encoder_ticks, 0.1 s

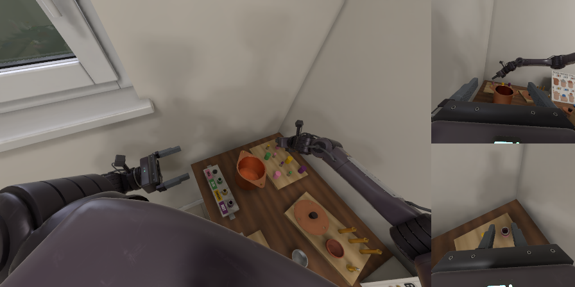R joints 58 30 -74 68 -30 -24 -102, 701 -99 91, 62 27 -73, 40 -92 0, 35. L joints -53 3 49 137 -67 38 -154, 291 230 285, 73 -69 4, -69 -72 11, 110. Torso joints 794. Base. Camera 123 31 697, 55 25 -80, 41 -91 0
2706,2386,1203,2826,1702,1779,889,35,1443,2081,2610,3608,1284,2476,297,110,794,0,0,2048

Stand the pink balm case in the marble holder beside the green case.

2709,2376,1200,2803,1708,1790,881,35,1442,2081,2610,3608,1283,2476,296,110,794,0,0,2048
